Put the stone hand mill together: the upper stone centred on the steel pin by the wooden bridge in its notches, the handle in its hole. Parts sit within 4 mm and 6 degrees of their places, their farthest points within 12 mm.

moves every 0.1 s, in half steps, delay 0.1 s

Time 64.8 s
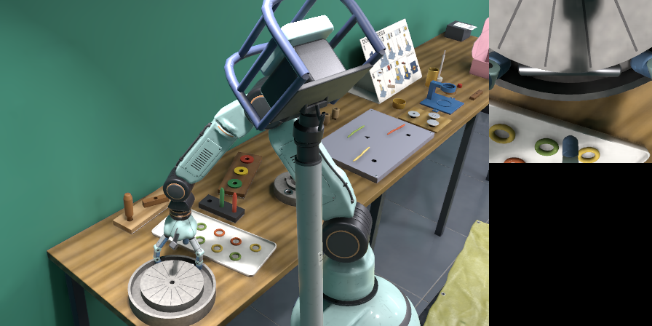C533 R466771551500600500420500559115t500435647i557533647m443533647e520640540

R500502500m510494500
Ri490494500m509495500
R500504500i496498500
Rt500495500i497498500
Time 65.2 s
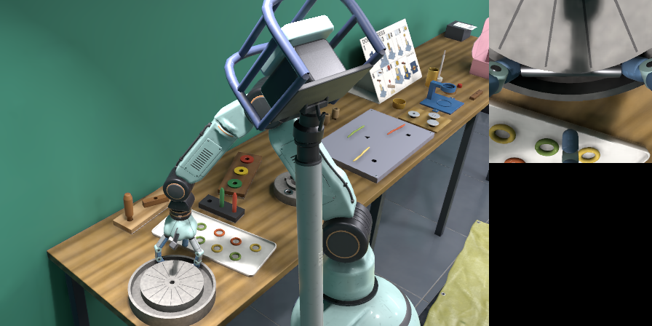C533 R466770551500600499420500559095t500444647i549529647m453527647e520640540

Rt500500501i492495500m507496500
Rt500505501i486491500m513493499
Rt500508500i485491499m513493498
Rt500515499i483489498m514492498
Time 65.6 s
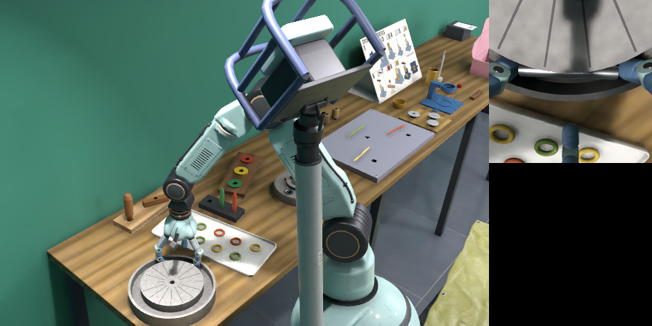C533 R466770551500600499419500559087t500443647i546528647m462522646e520640540

hold
Rt500511499i488489499m503498500
Rt500508500i492490500m496502501
Rt500506500i494491500m493504502
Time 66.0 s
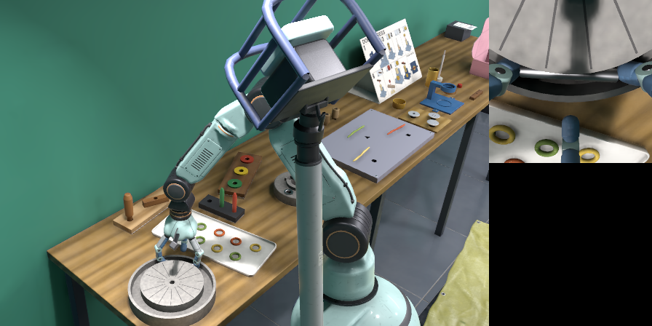C533 R466771551499600499419500559078t500444647i544528646m472516645e520640540

Rt500505500i496492500m493504501
Rt500504500i496493500m494503501
R500496502t500504500i497494500m496503500
R500484500t500504500i497495500m497502500
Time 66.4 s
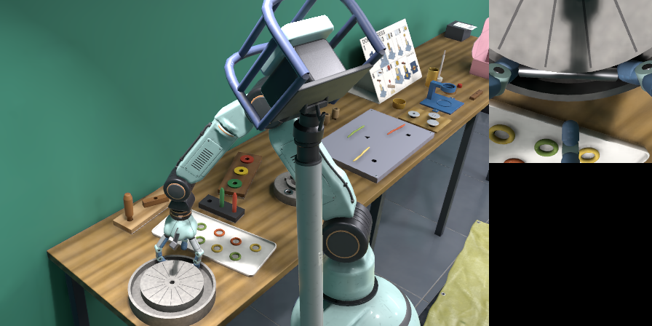C533 R466770551499600499419500559085t500443647i545528647m464521646e520640540

R500470498m498501500
R500460496t500505500i495494500m500499500
R496464484t500508500i492492499m503498499
R491472469t500509500i491491499m505497499
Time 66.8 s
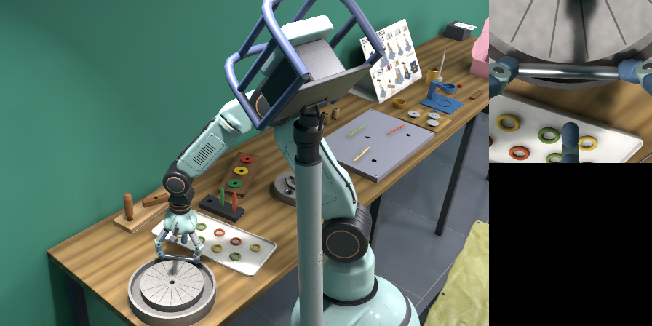C533 R466764550499600500420500559087t500443647i546528647m462522646e524638539

R488486457t500508500
R487494453t500506500i494491499m501500500
R487498451t500505500i496492500m498502501
R487500453t500504500i496493500m496502501
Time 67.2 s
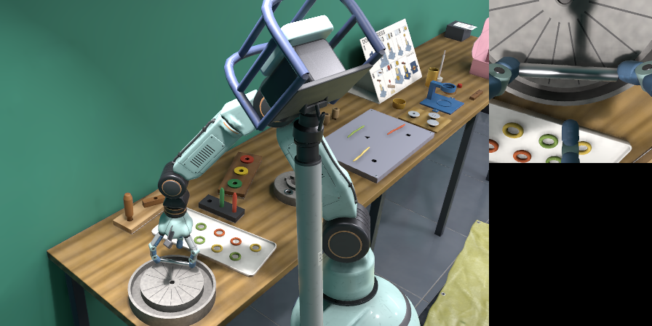C533 R464761541500600500420500559083t500444647i545528646m466520646e525636535

R488504455i496494500m496502501
R490506461t500504500i496495500
R493510471m498501500
R496512480i496494500m500500499
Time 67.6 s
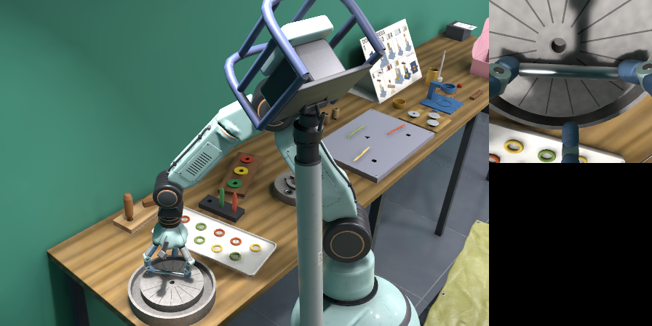C533 R461762532500600500420500559086t500443647i545528647m462522647e523637532

R497510488t500506500i494492499m502499499
R499508494t500508500i492491499m504498499
R500504500
Rt500507500i494491499m501499500
